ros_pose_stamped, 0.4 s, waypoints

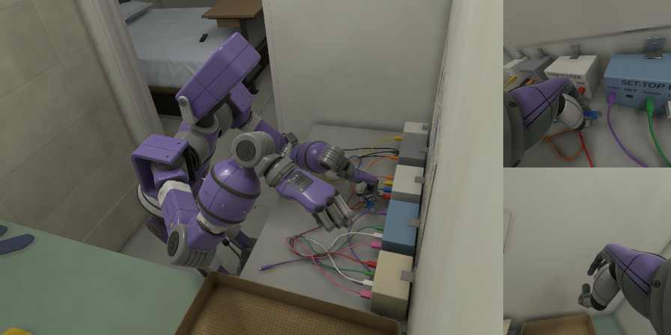R 607 -368 447, 46 -6 -89, 78 -45 43, 10, tips 17 29 107, 18 65 108, 7 43 74, -10 41 66. L 599 110 49, 19 -25 -95, -76 -65 2, 2, tips 15 -34 125, 16 -58 126, 6 -44 68, -10 -40 60. Base. Camera 724 -865 1015, -39 68 -62, 91 38 -15
right_pose: {position: {x: 0.6068, y: -0.3679, z: 0.4473}, orientation: {x: 0.832, y: 0.502, z: 0.186, w: 0.146}}
right_gripper: {position: 0.0101}
right_thumb: {thumb_x: 0.0175, thumb_y: 0.0289, thumb_z: 0.1067}
right_index: {index_x: 0.0175, index_y: 0.0649, index_z: 0.1076}
right_middle: {middle_x: 0.0066, middle_y: 0.0433, middle_z: 0.0744}
right_ring: {ring_x: -0.0103, ring_y: 0.0406, ring_z: 0.0657}
left_pose: {position: {x: 0.5985, y: 0.1104, z: 0.0493}, orientation: {x: 0.897, y: -0.413, z: 0.142, w: 0.075}}
left_gripper: {position: 0.0020}
left_thumb: {thumb_x: 0.0146, thumb_y: -0.0341, thumb_z: 0.1247}
left_index: {index_x: 0.0157, index_y: -0.0584, index_z: 0.1256}
left_middle: {middle_x: 0.0064, middle_y: -0.0437, middle_z: 0.0678}
left_ring: {ring_x: -0.0099, ring_y: -0.0405, ring_z: 0.0596}
base: {forward: 0.0000, left: 0.0000, turn_left: 0.000}

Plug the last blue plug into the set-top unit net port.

right_pose: {position: {x: 0.6068, y: -0.3676, z: 0.4476}, orientation: {x: 0.833, y: 0.501, z: 0.184, w: 0.147}}
right_gripper: {position: 0.0103}
right_thumb: {thumb_x: 0.0174, thumb_y: 0.0281, thumb_z: 0.1063}
right_index: {index_x: 0.0174, index_y: 0.0655, index_z: 0.1081}
right_middle: {middle_x: 0.0066, middle_y: 0.0433, middle_z: 0.0746}
right_ring: {ring_x: -0.0103, ring_y: 0.0407, ring_z: 0.0649}
left_pose: {position: {x: 0.5922, y: 0.1100, z: 0.0738}, orientation: {x: 0.882, y: -0.406, z: 0.215, w: 0.101}}
left_gripper: {position: 0.0000}
left_thumb: {thumb_x: 0.0168, thumb_y: -0.0520, thumb_z: 0.1189}
left_index: {index_x: 0.0184, index_y: -0.0418, index_z: 0.1192}
left_middle: {middle_x: 0.0064, middle_y: -0.0438, middle_z: 0.0633}
left_ring: {ring_x: -0.0099, ring_y: -0.0419, ring_z: 0.0570}
base: {forward: 0.0000, left: -0.0004, turn_left: 0.000}
